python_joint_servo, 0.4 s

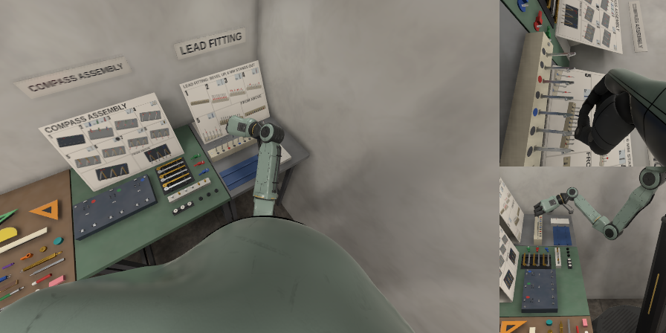R joints -6 20 102 49 -74 -98, 698 230 919, 73 25 -64, -16 97 19, 0, tips 22 48 128, 25 62 130, 8 53 80, -13 50 71. Torso joints 563. Base. Head 14 56. Camera 99 17 1531, 54 14 -83, 25 -97 0
arm.servo_j([-0.110, 0.351, 1.772, 0.851, -1.288, -1.717])
arm.gripper.move(0.000)
arm.move_thumb(0.022, 0.048, 0.128)
arm.move_index(0.025, 0.062, 0.130)
arm.move_middle(0.008, 0.053, 0.080)
arm.move_ring(-0.013, 0.050, 0.071)
torso.move(0.563)
base.move(0.000, 0.000, 0.000)
head.move(0.250, 0.980)

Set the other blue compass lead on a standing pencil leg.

arm.servo_j([-0.099, 0.364, 1.749, 0.886, -1.313, -1.752])
arm.move_thumb(0.023, 0.050, 0.127)
arm.move_index(0.025, 0.061, 0.129)
arm.move_middle(0.008, 0.053, 0.081)
arm.move_ring(-0.013, 0.050, 0.072)
